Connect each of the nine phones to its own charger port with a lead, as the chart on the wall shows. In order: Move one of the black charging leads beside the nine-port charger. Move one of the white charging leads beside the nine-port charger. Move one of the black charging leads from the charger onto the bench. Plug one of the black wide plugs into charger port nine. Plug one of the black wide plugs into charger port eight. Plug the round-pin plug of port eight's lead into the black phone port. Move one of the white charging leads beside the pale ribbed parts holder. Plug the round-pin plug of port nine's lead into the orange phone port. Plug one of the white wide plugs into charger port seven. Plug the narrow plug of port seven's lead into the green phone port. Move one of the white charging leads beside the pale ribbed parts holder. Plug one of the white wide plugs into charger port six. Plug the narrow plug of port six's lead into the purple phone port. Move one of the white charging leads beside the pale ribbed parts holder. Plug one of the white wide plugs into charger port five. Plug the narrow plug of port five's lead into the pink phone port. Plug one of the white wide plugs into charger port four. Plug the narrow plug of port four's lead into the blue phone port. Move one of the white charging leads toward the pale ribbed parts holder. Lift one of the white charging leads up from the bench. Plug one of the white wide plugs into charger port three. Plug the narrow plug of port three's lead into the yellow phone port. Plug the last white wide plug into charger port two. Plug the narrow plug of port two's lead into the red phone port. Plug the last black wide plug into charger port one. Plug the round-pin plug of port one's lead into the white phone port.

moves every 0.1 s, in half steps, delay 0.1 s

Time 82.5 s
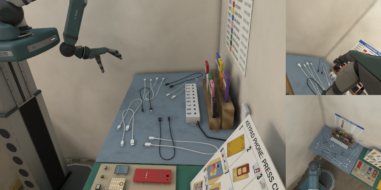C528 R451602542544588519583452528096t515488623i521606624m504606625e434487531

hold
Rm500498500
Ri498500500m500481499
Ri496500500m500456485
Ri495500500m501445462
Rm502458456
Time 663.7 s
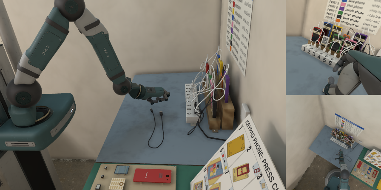C528 R510639486523587544597479491009t517530607i518564608m506544574e442518452

R465528453530536527500
R474520463522528520500
R485510479513516510500
hold
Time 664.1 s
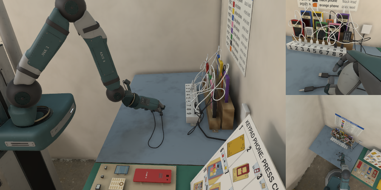C528 R503643478521580556594500466009t517530607i518564608m506544574e443518449

hold
hold
R517510511t500496500i500504500
R531522524500496500500
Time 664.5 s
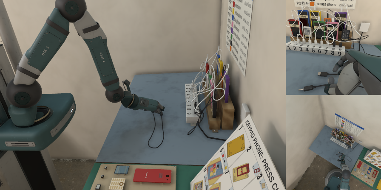C528 R503644478521580557594500465009t517530607i518564608m506544574e443518449

R536530528
R531528524500496500500
R522524515
R511522509
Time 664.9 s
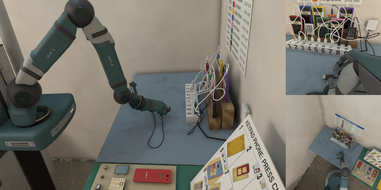C528 R510649483520580557594500467015t517526607i518568608m506544574e448524452

R506522502
R502522501
R501514498
hold
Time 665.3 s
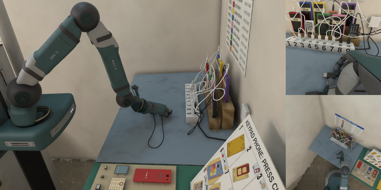C528 R511654484519580557595500467015t517526607i518568608m506544574e452528453

hold
Rt499500500
R500500500
Rt500505500i500495500
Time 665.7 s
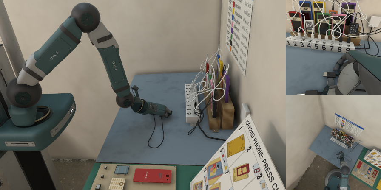C528 R511654484520580557595500467015t518526607i518568608m506544574e452529453

hold
Ri500495500
Ri501495500
Rt500502500i501495500
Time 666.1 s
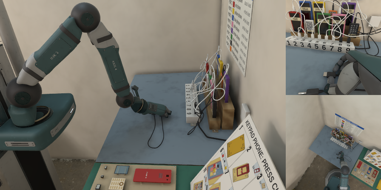C528 R511654484519580557595500467008t518530607i518563608m506544574e452529453

Rt500502500i501495500
Ri500498500
Rt500502498i500496498m500500499
Rt500506496i501493496m500500497
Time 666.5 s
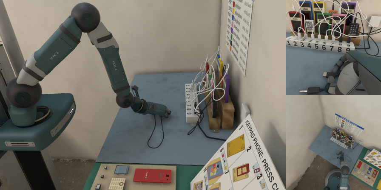C528 R511654484520580557595500467005t518531607i518559609m506544574e452529453

Rt501509495i502490495
Rt500509496m500500497
R500492500m500500497
R500484500m500500497
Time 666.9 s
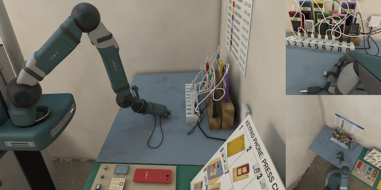C528 R511654484520580557595500467004t519532606i519558608m506544571e452529453

R500476500t500509496m500500497
R500472500
R500464500i501490495m500500497
R500460500
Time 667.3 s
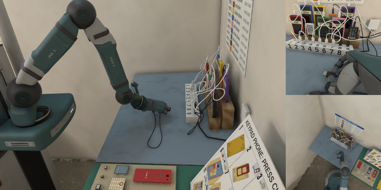C528 R511649484520580557595500467003t519533607i519558608m506544568e450525452

R500470500m500500497
hold
Rm500501498
R500500500
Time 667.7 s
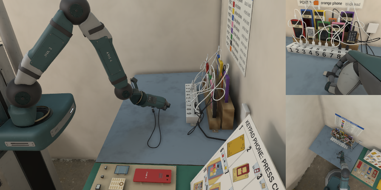C528 R511644484519580557595500467003t519533607i518558608m506544564e446521451

R500496500498498499500t500511494i502489494
R507486505494494498500t501517490i504483489
R514476512489488495500t501519489i504482488
R521478522482482491500t501520488i504481487
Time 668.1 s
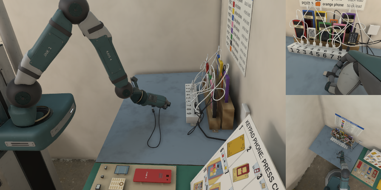C528 R512642485519581555595498470004t519533607i518558608m506545564e445520451

R525484528477476486500m500500499
R528490531476474486500
R530492532476474486500
R528492531476474486500
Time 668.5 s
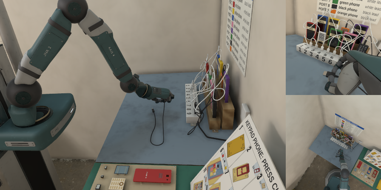C528 R517640490518587545598486488004t519533607i519558608m506545563e444520452

R528490531476474486500
R528490533476474484500
R528490533476474484500
R527490535476474484500
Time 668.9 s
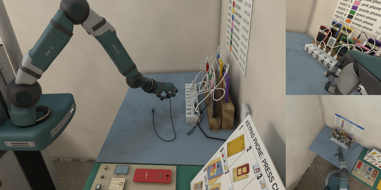C528 R523638496520592533596475510004t519533607i519558608m506545563e445521454

R527490535476474484500
R527492535476474484500
R525492534476476484500
R525492534476476484500
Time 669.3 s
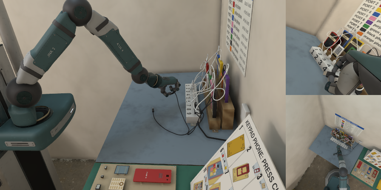C528 R528636502525594522591469529004t519533607i519558608m506545563e446523457

R524492536475474481500
R523490538475474481500
R522492535477476482500
R522492535477476482500
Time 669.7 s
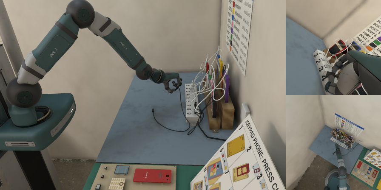C528 R535634509535593509578465553004t519533607i519558608m506545563e447526460

R522492537475476481500
R522494537475476481500
R522494537475478481500
R520494536477478482500
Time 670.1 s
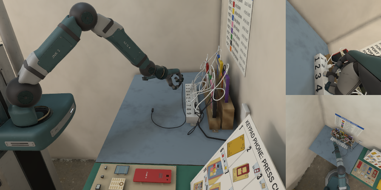C528 R540633516547588500563467571004t519533607i519558608m506545563e448529464

R519494538476478479500
R519494538476478479500
R519496538476478479500
R520496536476478479500
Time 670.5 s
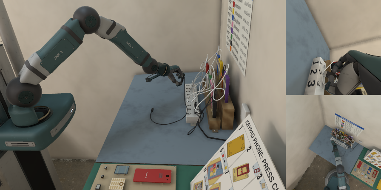C528 R545632523559580493546473585004t519533607i519558608m506545563e449533467

R518496535476478479500
R518496535477478477500
R517498537477478477500
R517500537477480477500
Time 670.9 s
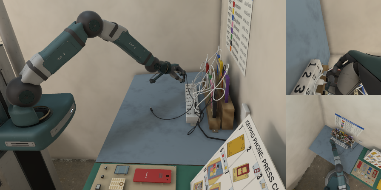C528 R549631531572569490529483594004t519533607i519558608m506545563e450537471

R520500534476480479500
R528506527480484481500
R535514519485490485500
R537522509492496492500
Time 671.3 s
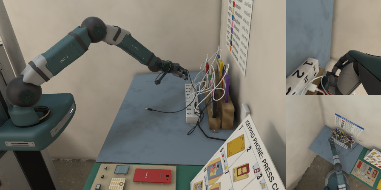C528 R555631537582556490515496599004t519533607i519558608m506545563e452543474

R532524500497500497500
R519526497
R510524497
R503516499
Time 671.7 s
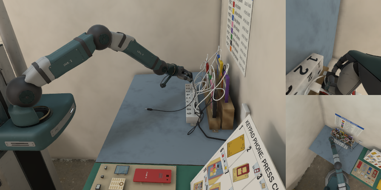C528 R560636537583554489515498599004t519533607i519558608m506545563e456551475

hold
hold
R496502498502500496500
R497504497501498492500
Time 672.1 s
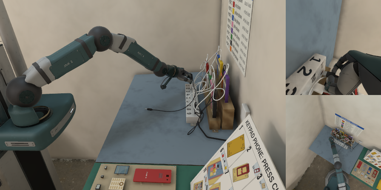C528 R561637537583554489515498599004t519533607i519558608m506545563e456553475

R497506497501498492500
R499508497
R500508500
R502508501
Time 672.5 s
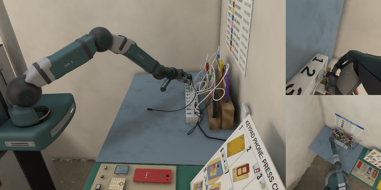C528 R560639537586550490514496599004t519533607i519558608m506545563e456554476

R500506500
hold
hold
R501508498
R501510498
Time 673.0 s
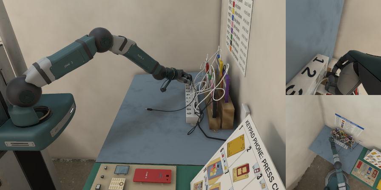C528 R560639537586550490514496599004t519533607i519558608m506545563e457554476

R501512498
R501514498
R502514496
R502516496
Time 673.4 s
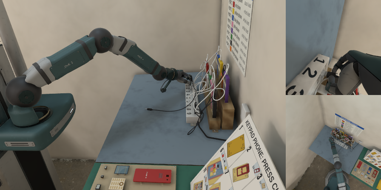C528 R560639537586550490514496599003t517533607i519558608m506545563e457555476

hold
hold
hold
hold
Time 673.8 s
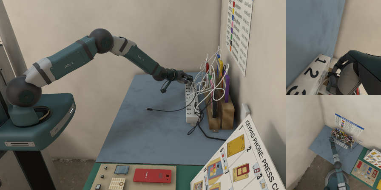C528 R560640537586550490514496599003t516534606i519559609m506545563e457555476

hold
hold
hold
hold
R500506500t503513493i502485491
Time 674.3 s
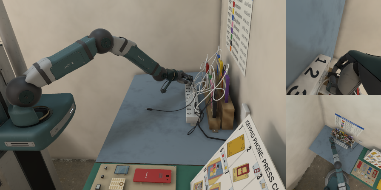C528 R560640537586550490514496599003t516534606i519559609m506545563e457555476

Rt501504498i501495498
Rt499499500i499501500
R499506497t499496501i498504500
Rt500495500i499504500
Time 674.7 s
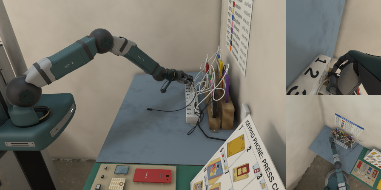C528 R560640537586550490514496599003t516534606i520559609m506545563e457555476

hold
hold
R502500501
R502490501t500498501
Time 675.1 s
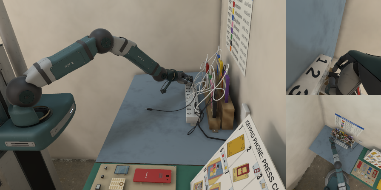C528 R560641536586550489514496599009t516530606i519563609m506545563e457555476

R503482499
R503474499500500500500t499498501
R503474499
R503484499t499501500
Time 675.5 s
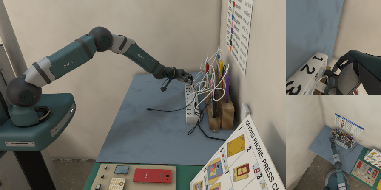C528 R561637536586550489514497599011t516528607i519563609m506545563e457553475

R500494500t501502499i500501499m500499505
R500498500t501502500i499501499m500498507
Rm500499509
Rt501505500i500495500m500500508
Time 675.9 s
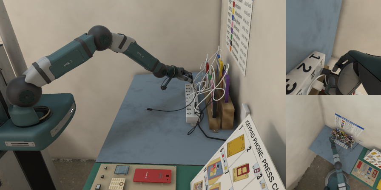C528 R561636536586550489514497599009t517530606i518564608m506543568e456552475

R501500503
R502500505i501495500
Ri501494500
Rt500501500i500494500
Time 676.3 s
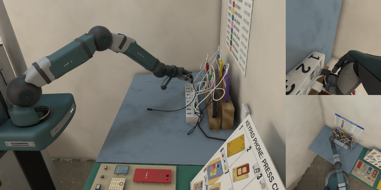C528 R561636537586550489514497599002t517534606i519559608m506543574e456552475

Rt500502500i500494499
Rt500503500i500494499
Rt500503500i500497499
R501502498t501502498i501497498
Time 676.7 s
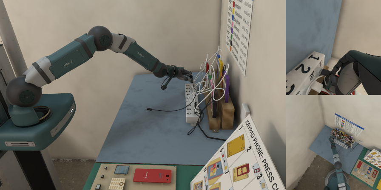C528 R561636537586550489514497599000t517536607i519553608m506543574e456553475

R502504496t501510494i502490493m500500497
R502506496t503517490i504484489
R500510496t503518489i504483487m500500497
R500514496i503483488m500500497
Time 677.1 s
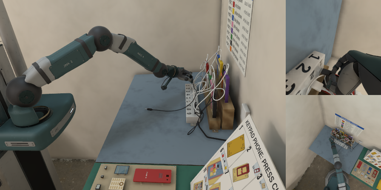C528 R561636537586550489514496599000t517538605i519551607m506543572e456553475

R500520496i504483488m500500497
R502524496499500502500m500500497
R500528496m500500497
R500532496
